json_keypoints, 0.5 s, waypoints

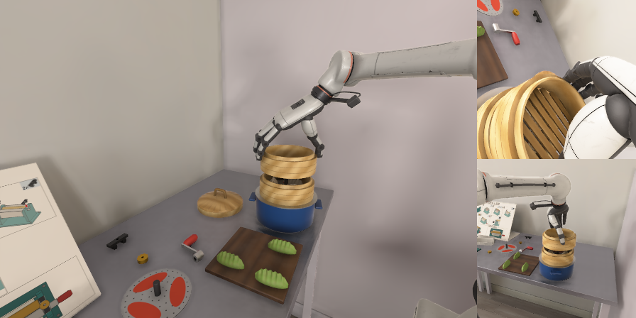R 574 -59 231, 15 -21 -97, 73 68 -3, 136, tips 22 -28 167, 31 164 167, 6 164 171, -17 160 167, -40 154 141. Base. Camera 228 555 428, 65 -70 -29, -73 -68 0
{"arm": {"points": [555.3, -34.2, 346.6, 516.6, -112.0, 232.8, 631.3, -6.0, 228.5], "thumb": [21.9, -28.5, 166.8], "index": [30.6, 163.6, 167.2], "middle": [6.3, 163.9, 170.6], "ring": [-17.1, 159.7, 167.0], "little": [-40.2, 153.7, 141.2]}, "base": [0.0, 0.0, 0.000]}

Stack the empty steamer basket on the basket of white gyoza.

{"arm": {"points": [553.5, -32.8, 333.6, 513.6, -110.0, 219.8, 627.7, -3.3, 214.7], "thumb": [18.6, -24.7, 167.1], "index": [29.5, 155.9, 170.2], "middle": [6.9, 151.1, 173.5], "ring": [-15.8, 155.8, 168.1]}, "base": [0.1, 0.0, 0.000]}
